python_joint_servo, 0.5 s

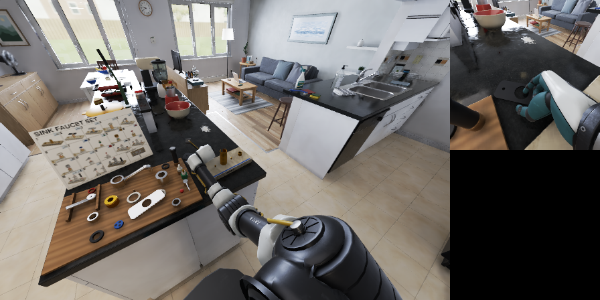R joints 35 13 61 -4 -49 71, 676 -378 19, 50 32 -80, 50 -86 -2, 19, tips 16 24 124, 15 72 126, 6 45 65, -10 42 58, -22 41 53. Torso joints 419. Base. Head -42 38. Camera 59 -61 624, 58 -52 -63, -67 -74 0
arm.servo_j([0.611, 0.224, 1.060, -0.071, -0.852, 1.244])
arm.gripper.move(0.019)
arm.move_thumb(0.016, 0.024, 0.124)
arm.move_index(0.015, 0.072, 0.126)
arm.move_middle(0.006, 0.045, 0.065)
arm.move_ring(-0.010, 0.042, 0.058)
arm.move_little(-0.022, 0.041, 0.053)
torso.move(0.419)
base.move(0.000, 0.000, 0.000)
head.move(-0.733, 0.671)

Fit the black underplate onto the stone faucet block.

arm.servo_j([0.790, 0.235, 0.928, -0.070, -0.977, 1.045])
arm.gripper.move(0.038)
arm.move_thumb(0.015, 0.011, 0.124)
arm.move_index(0.015, 0.084, 0.125)
arm.move_middle(0.006, 0.044, 0.074)
arm.move_ring(-0.010, 0.041, 0.064)
arm.move_little(-0.021, 0.039, 0.059)
